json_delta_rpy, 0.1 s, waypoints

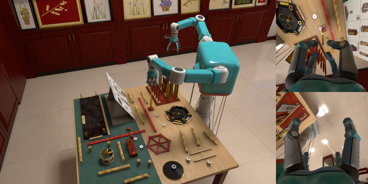R 315 -401 345, 0 1 -100, -83 -56 0, 126, tips 0 -73 123, 72 0 123, 0 72 123, -72 0 123. L 500 145 280, 0 0 -100, 70 72 0, 37, tips 0 27 123, 23 0 124, 0 -23 124, -23 0 124. Base. Camera 462 1478 1178, 9 -80 -59, -99 -10 -2

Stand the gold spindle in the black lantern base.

{"right": {"position": {"x": -1.2, "y": -3.5, "z": 0.9}, "rotation": {"roll": -0.2, "pitch": 0.0, "yaw": 1.0}, "index": {"index_x": -0.1, "index_y": 0.0, "index_z": 0.0}, "ring": {"ring_x": 0.1, "ring_y": 0.0, "ring_z": 0.0}}, "left": {"position": {"x": 2.1, "y": -3.9, "z": -15.4}, "rotation": {"roll": 0.0, "pitch": 0.0, "yaw": 3.5}, "grip": 0.22, "thumb": {"thumb_x": 0.0, "thumb_y": -3.0, "thumb_z": 0.0}, "index": {"index_x": -2.0, "index_y": 0.0, "index_z": 0.0}, "middle": {"middle_x": 0.0, "middle_y": 2.0, "middle_z": 0.0}, "ring": {"ring_x": 2.0, "ring_y": 0.0, "ring_z": 0.0}}}
